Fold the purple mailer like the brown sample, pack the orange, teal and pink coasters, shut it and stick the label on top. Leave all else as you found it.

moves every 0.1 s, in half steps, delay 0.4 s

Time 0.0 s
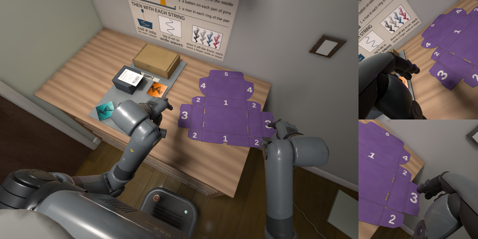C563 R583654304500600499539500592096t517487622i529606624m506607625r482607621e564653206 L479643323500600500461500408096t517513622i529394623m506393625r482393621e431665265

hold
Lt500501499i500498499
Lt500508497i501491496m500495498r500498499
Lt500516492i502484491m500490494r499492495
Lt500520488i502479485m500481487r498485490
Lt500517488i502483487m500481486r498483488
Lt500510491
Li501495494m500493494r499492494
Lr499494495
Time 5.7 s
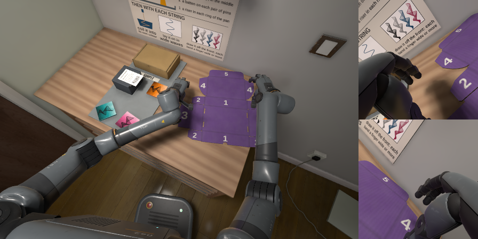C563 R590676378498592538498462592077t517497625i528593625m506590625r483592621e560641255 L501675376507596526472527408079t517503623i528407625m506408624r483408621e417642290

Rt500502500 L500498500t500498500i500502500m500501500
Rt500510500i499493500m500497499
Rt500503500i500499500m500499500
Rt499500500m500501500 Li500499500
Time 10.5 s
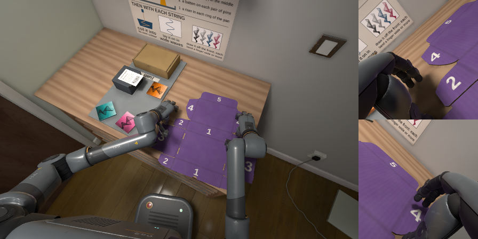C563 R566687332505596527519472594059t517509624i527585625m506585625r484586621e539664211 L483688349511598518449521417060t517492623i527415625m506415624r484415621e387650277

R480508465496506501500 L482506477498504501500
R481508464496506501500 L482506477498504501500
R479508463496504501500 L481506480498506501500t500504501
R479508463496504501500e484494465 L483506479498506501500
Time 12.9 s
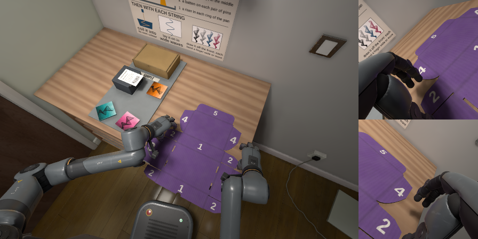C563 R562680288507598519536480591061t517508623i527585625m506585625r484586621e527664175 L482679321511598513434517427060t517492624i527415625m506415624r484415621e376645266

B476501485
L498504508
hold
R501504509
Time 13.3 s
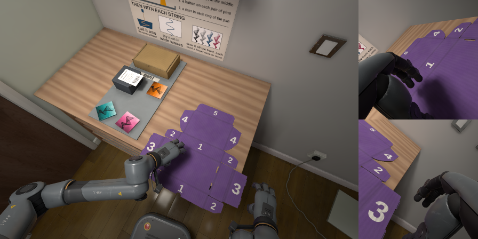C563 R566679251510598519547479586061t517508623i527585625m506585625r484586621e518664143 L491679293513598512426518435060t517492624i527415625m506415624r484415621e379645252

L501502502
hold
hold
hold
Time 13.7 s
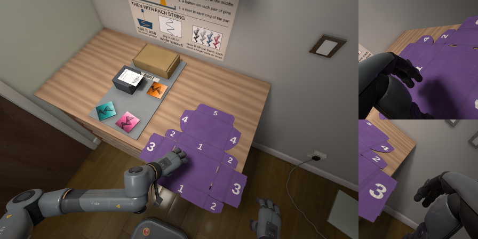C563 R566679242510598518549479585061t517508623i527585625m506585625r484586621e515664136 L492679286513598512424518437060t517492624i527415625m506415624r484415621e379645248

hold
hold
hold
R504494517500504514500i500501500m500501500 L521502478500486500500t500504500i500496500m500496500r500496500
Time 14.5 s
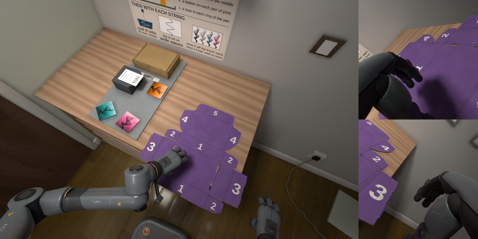C563 R566680243510598518549479585061t517508623i527585625m506585625r484586621e515664136 L492679287513598511424517437060t517492624i527415625m506415624r484415621e379645248

R507488541499508537500t500498500i500502500m500502500r500502500 L546508454498470501500t500504500i500497500m500497500r500497500e577520478
R509488540499508537500 L533516467497478502500t500509500i501492500m500492500r499492500e556510486
R510490542499510537500t500498500i500502500m500502500r500502500 L521524481497488502500m500494500
R511492544499510537500 L509526491503494500500
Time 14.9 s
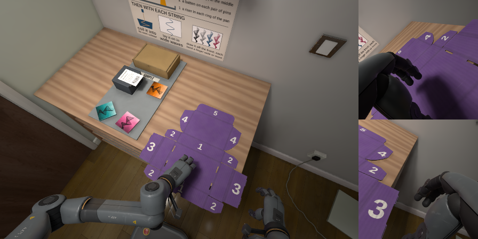C563 R568678251487598517558493581063t517507623i527587625m506586625r484587621e521666149 L502681277510599512440516421073t517498624i528408625m506408625r483408621e394654242

R508492543500510534500t500498500m500502500r500502500 L501522494508498497500
R507490541500510534500i500501500 L497516495516500491500
R507492541499510537500t500498500i500502500m500502500r500502500 L495510493521500488500
R510492542499510537500m500501500r500501500 L495508493522500487500
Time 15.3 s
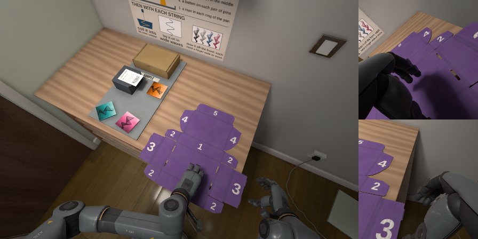C563 R568676260461590518563511577067t517505623i527588625m506588625r484588621e526665164 L510685270506599512454513412088t517506624i528401625m506401625r483401621e406657239

R510494542499510537500t500498500i500502500m500502500r500502500 L497510495522500487500
R509494540498510536500m500501500r500501500 L497510495522502490500t500499500
R507494541500510534500t500498500i500502500m500502500r500502500 L498508494520502491500
R507494541501510536500i500501500r500501500 L497506495519500489500
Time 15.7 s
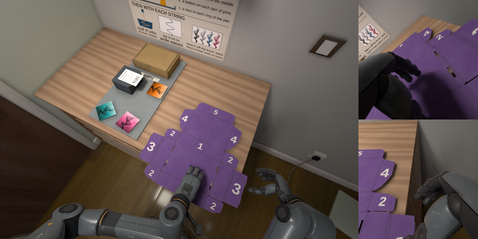C563 R569673269440577521562529572070t517504623i527590625m506590625r484590621e530661176 L510688269511597522456525414091t517508623i528400625m506400625r483400621e404658237

R509494540499510537500t500498500i500502500m500502500r500502500 L498506497519500489500
R509494540498510536500r500501500 L499506498518500490500
R507494541500510534500t500498500r500502500 L499508498516500491500t501499501
R504494541500510534500t500499500m500501500r500501500 L499506498511500495500
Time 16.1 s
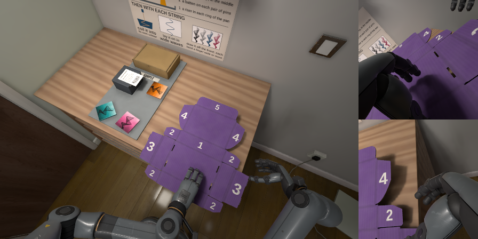C563 R571671279423558525557547568074t517502623i528592625m506592625r483592621e534656187 L509689268519591537458541419091t517507623i528400625m506400625r483400621e400659235

R503494539500510534500t500499500i500501500m500501500r500501500
R497496538499510530500
R489496537498508526500t500499500m500501500r500501500
R481496535499506520500
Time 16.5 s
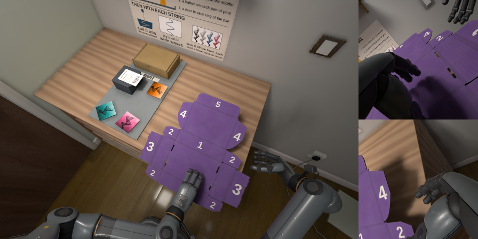C563 R572669288411535531546561564077t517500623i528593625m506594625r483594621e537650196 L509691268525584549462555425091t517507623i528400625m506400625r483400621e398659234

R473498531500504514500
R465500527499502508500
R459498526499502506500
R457498525
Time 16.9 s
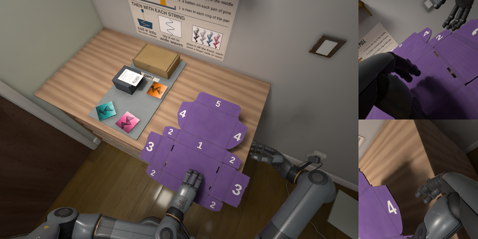C563 R571668296408514536535572561079t516499623i528594625m506594625r483594621e539644202 L509691268525583550462556427090t517507624i528400625m506400625r483400621e398659234

R454500525 Lt500500499
R451500524
R454500522e484514494 L500500500497500500500
R473500514e496510491 L501498502491500504500e503496508
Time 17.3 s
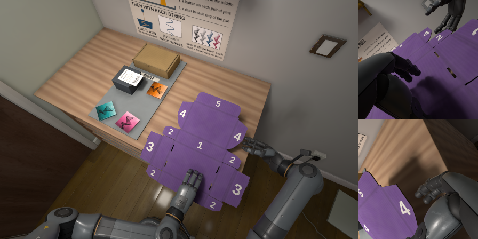C563 R564667303408507538530574560080t516498623i528594625m506595625r483595621e536643205 L509691268525583550462556426090t517507624i528400625m506400625r483400621e398659234

L503498505481500511500t500500499
L505496507478500513500t499502499
L503496505475500513500t500501501
L501494504475500513500
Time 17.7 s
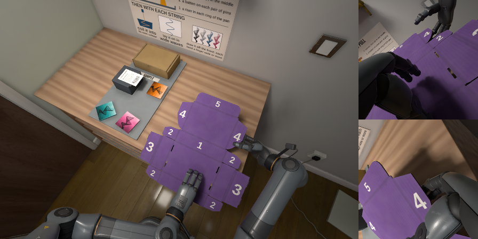C563 R554667308408507538530574560080t516498623i528594625m506595625r483595621e531646205 L509691268525583549462556426090t517507623i528400625m506400625r483400621e398659234

L501494504475500513500t500500501
L502494506476500514500
L503492505476500514500
R500500500 L503492505475500513500e524492513
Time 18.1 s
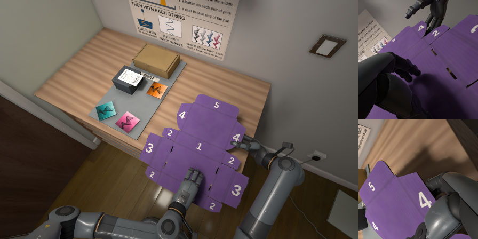C563 R553667309408507539530574559080t516498623i528594625m506595625r483595621e531646205 L509691269518592535458540418091t517507623i528400625m506400625r483400621e400659235

Ri500501500 L503494505475500513500
L502496506476500514500
L502498506476500514500
L502502506475500513500
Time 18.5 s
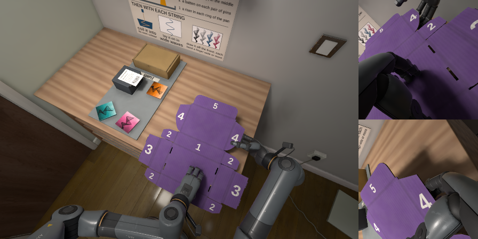C563 R553667308408507539530574560080t516498623i528594625m506595625r483595621e531646205 L509689269509598518455520413091t517507624i528400625m506400624r483400621e405659236

Ri500499499 L502504506478500510500e519484521
L500512503486500508500e507482524
L498520501e498488518
Lm500501502e496496508
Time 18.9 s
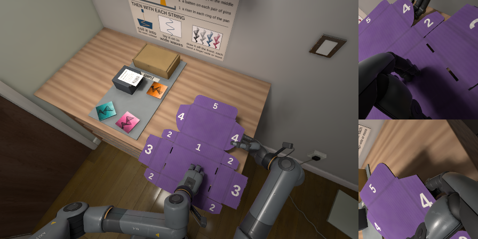C563 R553667308408507539530574560081t516498623i528596625m506595625r483595621e531646205 L510687269500600500454500411091t517507624i528400625m506399624r483400621e410657238

Ri500498501 L497518500
Ri500497501
hold
Ri500496501
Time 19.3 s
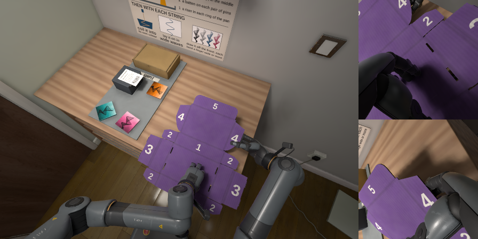C563 R553667308408507538530575559081t516498623i528596624m506595625r483595621e531646205 L510687270496600492454491412091t517507624i528400625m506399623r483400621e413654242

L497520500
L497524500497500502500
R500498500502498499500 L496528498498500501500t500502500i500497500m500498502r500497500
R494490492509490492500e511508485 L495530496m500497502
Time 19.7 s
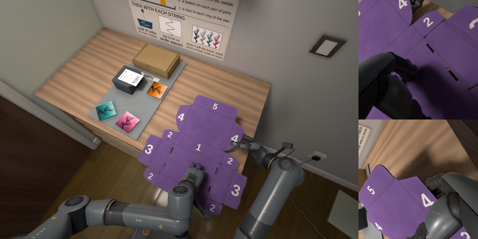C563 R553667308408507538530574559081t516498623i528596624m506595625r483595621e531646205 L510687270496600492454491412091t517507624i528400625m506399624r483400621e412653243

R489482481519480485500i500497501e524512468 L494528495m500496502
R487482475523476481500e526512467 L495526493494500502500t500503499i500498499m500494501r500497500
R484482474525476483500e514510475 L495524493
R483484475525476483500 L494524495495500503500t500505498i500496498m500493500r500495499
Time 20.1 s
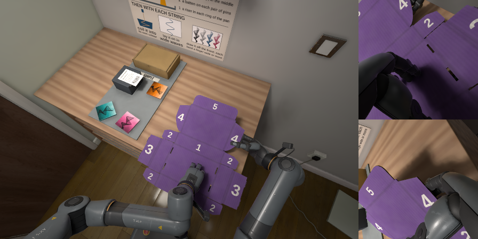C563 R553667308408507538530574560081t516498623i528595625m506595625r483595621e531646205 L510687270497600495454494411092t517508623i529399625m506399624r483399621e412654242

R483486473523476481500i500496500 L495526496495500503500t500501500i500499500m500497501r500500499
R485488471523476481500 L495526496494500502500t500505498i501495498m500492499r500495498
R484492470525476483500 L495526496494500502500t500504498i500496498m500491499r500495498
R482496471525478483500 L495526496t500506497i501495497m500490497r499493498
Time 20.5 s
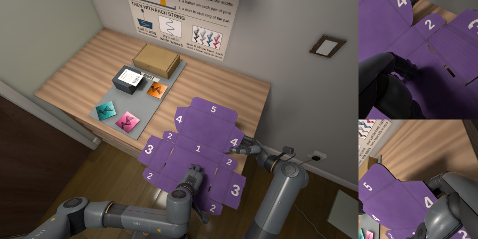C563 R550663302404514525528560575081t516498623i528595625m506595625r483595621e535649199 L510689269498600496454495411096t517511623i529396624m506395625r482395621e411654242

R482500471523478481500 L496526498495500503500t500502499i500496498m500493499r500498500
R484502470525480480500 L496526498t500505497i501492495m500489495r500496497
R484506470525480480500t500499500i500499500m500502500r500501500 L496526498t500501499i501495497m500493498r500500499
R483510468525480480500 L496526498494500502500t500507497i501489493m500489494r499494496
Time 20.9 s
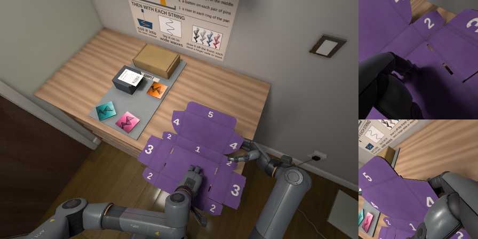C563 R546660295404524512521541589080t516498623i528594625m506595625r483595621e535651195 L509689267499600498455498411096t517515621i529393623m506390623r482391619e409655241

R484512470525480480500t500498500i500500501m500502500r500502500 L494522499t500501499i501493494m500497499r500499500
R486514469522480480500t500498500i500501501m500502500r500503500 L494522499t500507497i501488489m500493495r499494496
R487516470521478478500 L497520500495500503500t500502499m500501499r500498499
R488520472521478478500t501496500i500502500m500504500r500504500 L496520498497500502500t500508497i502487487m500497496r499493495
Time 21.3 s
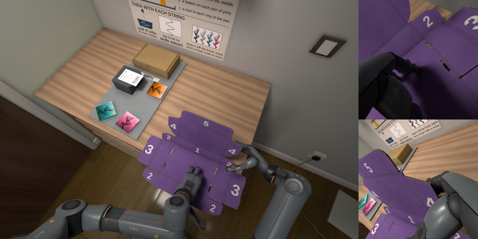C563 R542660288407537504512521597080t516498623i528595625m506595625r483595621e534654190 L509691266499600499455499411096t517519618i529390622m506381619r481387617e408656240

R489522474521478478500t501498500m500503500 L496518498t501504498i501495497m500499497
R492524474520478476500t501496500i500502500m500504500r500504500 Li500500502
R491526477517478476500t500498500i500501500 Lt500505496m500502500
R492528481516476477500 Lt500503498i500504504m500503502
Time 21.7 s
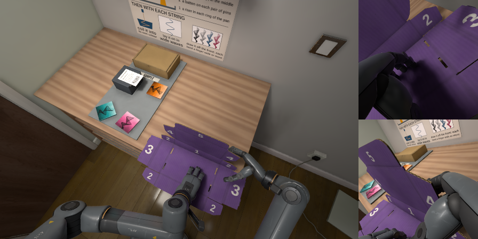C563 R539663281414551498499502600086t516496623i528599625m506598625r483598621e533657185 L508692265500600500455500411096t516525616i531380613m506375614r481382614e407656239

R494530487516476477500 L498508501497500502500m500504504
R496532491513476476500i500497501 Lm500504504r500500499
R495530493511476478500 L498510501i500502502m500505505
R497528495511478480500i499495502 Li500502501m500506504
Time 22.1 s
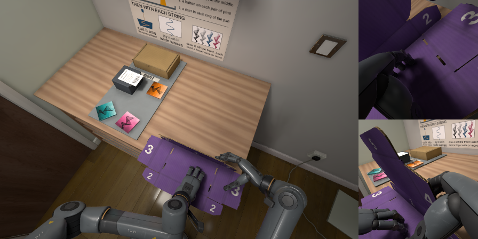C563 R537668275425566494482489598095t517491623i529604624m506602625r482602621e534658180 L508693265500600500454500411096t517527615i531376611m506372610r480377611e407657239

R498526497509482484500i499494502 Li500502501m500506504
R500504500500498497500i499493502 Li500502501m500507504
R503480505492516513500 Lm500508504
R506470508487526524500
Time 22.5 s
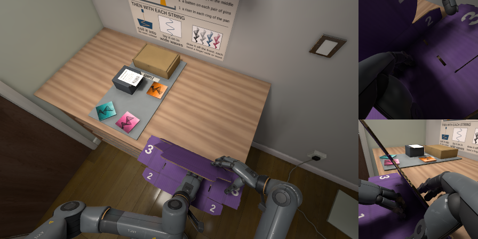C563 R536675272439578490463483591096t517491623i529604624m506602625r482602621e536658180 L508693265500600500454501411096t517530613i531377613m506373612r480377610e407657239

R505470511484526526500i500497501 Lm500508504r500500501
R508472514484524526500 Lm500509505
R507472517483524524500t500502500i500500501m500498500r500498500
R508474521481522525500t500505501m500499500r501494500 Lm500510505
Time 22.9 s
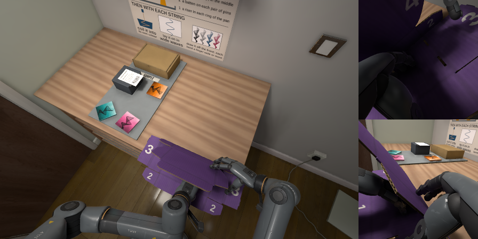C563 R536676272441580490461483590093t517491623i528600625m506602625r482602621e536658179 L508693265501600501454501411096t517531613i531378613m506374613r480377610e407657239

R510476525480522524500t500507502i500499500m500498500 Lm500510505
R511480529480522524500t500507502i500498500m500498500 Li500499499m500511505
R512482531479520522500r500498500
R513482532477520523500r500498500
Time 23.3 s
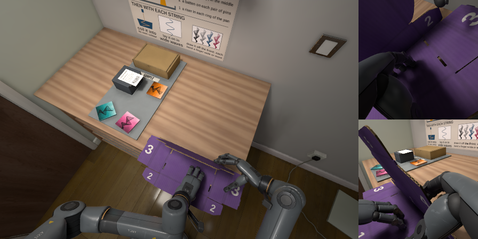C563 R537669275425566494481489598092t517492623i528599626m506602625r482602621e534658180 L508693265501600501454501411096t517531613i531379614m506374613r480377611e407656239

R516486533477520523500 Lm500512505
R517490535476520522500t500502500i500503499
R520494535475520520500t500503500i500502499m500499500
R520496535475520520500t500503500 Lm500513504
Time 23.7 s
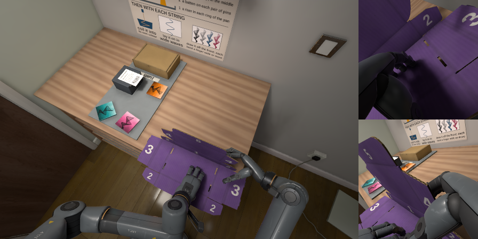C563 R539664281414551497498502600081t517499625i528594627m506600625r483596621e534657184 L508693265501600501454501411096t517531613i531378613m506374614r480377611e407656239

R518500533475520520500t500503500i500502499m500498500
R518504533475520520500t500504500i500501499m500498500 Lm500513505
R518506533474520518500t500505500i500501499m500498500 Lm500513505
R520508532474522518500t500505500i500501498m500498500
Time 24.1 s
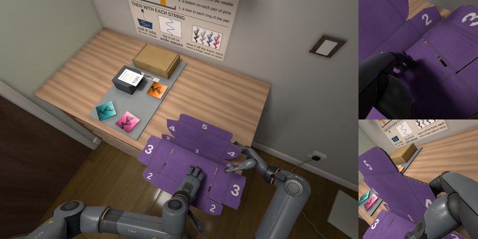C563 R542660288407537503511521597077t517502626i528592627m506599625r483595621e535654190 L508693265501600501454502411096t517531613i531378613m506375614r480377611e407656239

R521510530475522517500t500505500i500501498m500497500 L496512498
R528512522479520515500t499490498i501509497m500499500 L500496503
R541512510482518513500i501506498 L501478512t500498501i500502501m500508504r500502501
R566510490487514509500t500496499m500498500 L499466523497508502500t500496502m500499500
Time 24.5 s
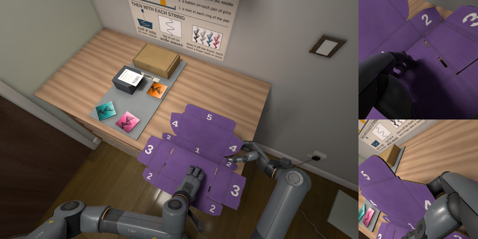C563 R546660295403524511520542589070t517506626i527589628m506597625r483595621e536651195 L508693265501600501454502411096t517531613i531378613m506376614r480377611e407656239

R584506471493508505500t500496499m500500499 L492458530500516500500t500492505i500504502m500495498r501505503
R583504464497504502500m500501500 L479458539503526498500t499488506i500505503m500497498
R567502470498502501500m500501500 L472458547504532495500t500498501i500502502m500503503r500504503e446472538
R537502484 L469462546504532495500t500501499i500501502m500502503r500504503
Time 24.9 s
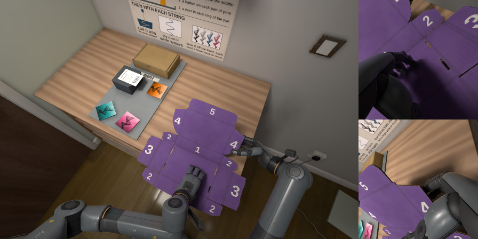C563 R552662300404515522527558577076t517503624i528595625m506595625r483595621e538648198 L508691266500600500454499411096t517530613i531378613m506386618r480377611e407656240

L473468538505528497500t500502498i500501502m500502503
L483482521503516498500t500499500i500504503m500502502
L496492508502506499500t500498501i500502501m500501501
L502500499t500499500i500502501m500501501
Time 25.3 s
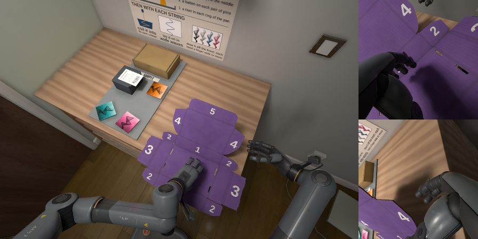C563 R569664294404513525528562574080t517499624i528595625m506596624r483595621e546642197 L504681274501600502439502421096t517520619i530383616m506381616r481382614e400652246

Lt500497501i500503501m500501500
R500500500 Lt500492503i500506503m500503501
Lt500501500i500500501m500501500
Lt500502499i500498500
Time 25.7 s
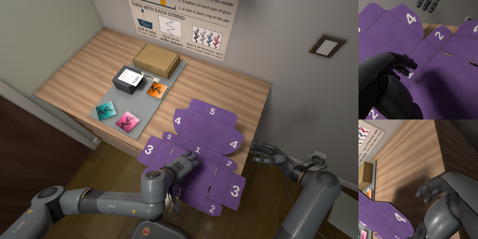C563 R570664294404513525528562574080t517499624i528595625m506595624r483595621e547642197 L501677280504600504429505430096t517522617i530385618m506384620r481385616e394648249

Re519498482 Lm500499500
Re536492468 Lm500499500
R502500499e541486464
Re539480468
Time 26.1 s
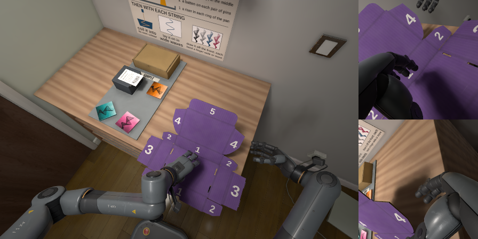C563 R570664294404513525528562574080t517499624i528595625m506595624r483595621e547642197 L501677280504600504429505430096t517517619i530388620m506386620r481385616e394648249

Re538476471
R498498501e536472475
Re536470478
Re533466482
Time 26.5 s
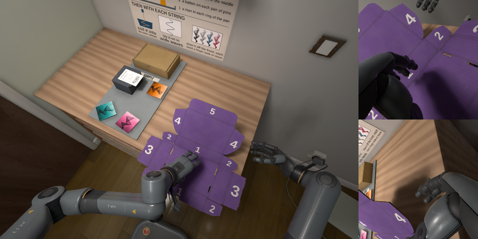C563 R571664294404513525528562574080t517499624i528595625m506595624r483595621e553640192 L501677279504600504429505430096t517521617i530386619m506385620r481385616e394648249

Re530464487
R502500499
hold
hold
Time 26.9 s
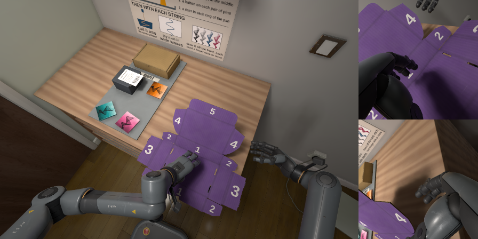C563 R570664294404513525528562574080t517499624i528595625m506595624r483595621e561634187 L501677279504600504429505430096t517521617i530386619m506385620r481385616e394648249

hold
L500498500e506516481
Le520538455
Le529550436
L502500499e534548430
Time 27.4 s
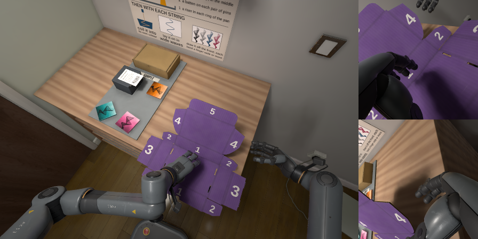C563 R571664294404513525528562574080t517499624i528595625m506595624r483595621e565630185 L501677279504600504429505430096t517521617i530386619m506385620r481385616e394648249

L500498500e539542427
L500498500e543536426
Le541528433
hold
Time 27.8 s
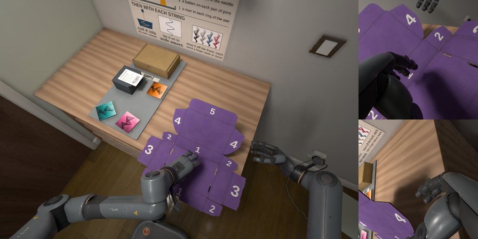C563 R571664294404513525528562573080t517499624i528595625m506595624r483595621e565630185 L501677279504600504429505430096t517521617i530386619m506385620r481385616e397655241

hold
hold
R478490489504500485500t500501500i500499500m500498500r500499500 L500502503500508500500e487496516
R457480474511498470500t500503500m500499500r500497500 L499504506500518500500i500501500m500501500e475488534
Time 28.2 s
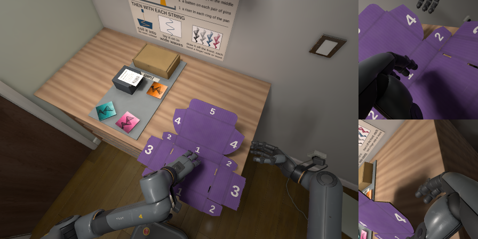C563 R571664294404513525528562574080t517499624i528595625m506595624r483595621e565629185 L501677279504600503429505430096t517521617i530386619m506385620r481385616e406663226

R443478464514498464500t500509501i500496500m500498500e525498410 L499502506500522500500
R443482464514498464500t500504500m500496500r500497500 L498502504500522500500t500499500i500501500r500501501
R443494467512498465500t500502500i500499500m500499500r500497500 L499504506500520500500t500499501
R445506470513496466500t500505500i500497500m500497500r500496500 L499506508498520501500t500500501m500499500
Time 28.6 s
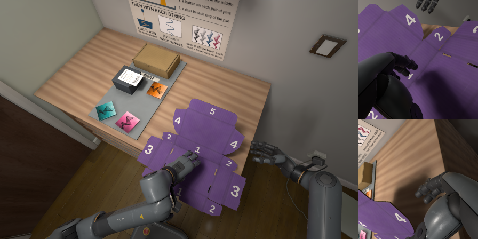C563 R569663293405517526531560574080t517499624i528595625m506595624r483595621e565630182 L501677280503600504428505431096t517521617i530386619m506385620r481385616e406663226

R445512470513496466500t500501500i500497500m500497500 L500504507498522501500t500497501i500502501m500501500
R445516470512498465500t500503500i500498500m500498500r500497500 L500504507500522500500t500499500i500501500m500501501r500501500
R444518468512498465500t500499500i500499500m500498500 L499504506500522500500t500499500
R443518467513496466500t500501500r500497500 L499504506500522500500i500500501m500501501
